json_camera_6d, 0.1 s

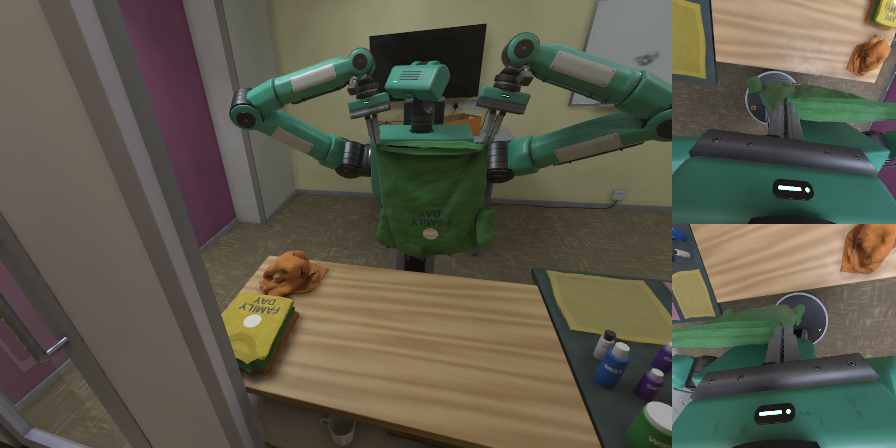R 116 -245 922, 22 94 27, -93 12 34, 3. L 403 -226 837, -19 91 37, -94 -28 21, 3. Base. Camera 1458, -7 -88 -48
{"right": {"position": [0.116, -0.245, 0.922], "rotation": [-0.285, 0.324, -0.902, -0.933, 0.123, 0.339], "gripper": 0.003}, "left": {"position": [0.403, -0.226, 0.837], "rotation": [-0.290, 0.308, -0.906, -0.938, -0.280, 0.205], "gripper": 0.003}, "base": [0.000, 0.000, 0.000]}

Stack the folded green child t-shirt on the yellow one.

{"right": {"position": [0.118, -0.213, 0.939], "rotation": [-0.284, 0.325, -0.902, -0.933, 0.123, 0.338], "gripper": 0.005}, "left": {"position": [0.406, -0.194, 0.853], "rotation": [-0.291, 0.310, -0.905, -0.938, -0.280, 0.206], "gripper": 0.006}, "base": [0.000, 0.000, 0.000]}
